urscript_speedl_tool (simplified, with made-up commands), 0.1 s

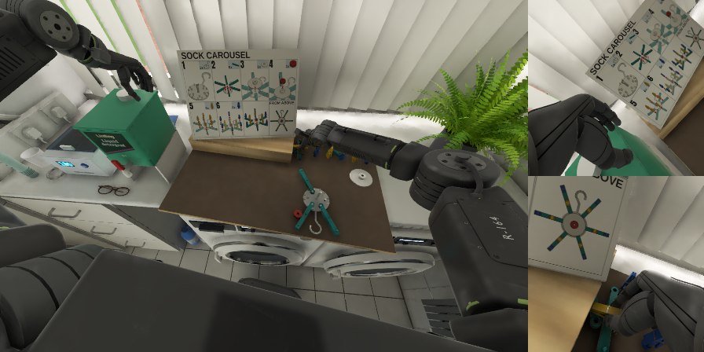R 152 524 526, -33 94 10, 31 0 95, 1, tips 13 29 104, 13 47 106, 5 38 53, -8 35 47, -18 35 43. L -344 270 484, 0 100 0, -30 0 -96, 36, tips 12 -15 104, 17 -63 105, 3 -64 105, -10 -64 102, -23 -66 92. Base. Head 13 54. Camera 575, 0 81 58, 100 0 0

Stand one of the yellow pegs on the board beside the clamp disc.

right: speedl(in_tool([-0.002, 0.000, -0.042, 0.00, 0.00, 0.00]), a=5)
right: rq_move(255)
right: set_thumb([0.000, 0.000, 0.000])
right: set_index([0.000, 0.000, 0.000])
right: set_middle([0.000, 0.000, 0.000])
right: set_ring([0.000, 0.000, 0.000])
right: set_little([0.000, 0.000, 0.000])
left: speedl(in_tool([0.000, 0.000, 0.000, 0.00, 0.00, 0.00]), a=5)
left: rq_move(142)
left: set_thumb([0.000, 0.000, 0.000])
left: set_index([0.000, 0.000, 0.000])
left: set_middle([0.000, 0.000, 0.000])
left: set_ring([0.000, 0.000, 0.000])
left: set_little([0.000, 0.000, 0.000])
set_base([0.000, 0.000, 0.00])
set_head([0.00, 0.00])
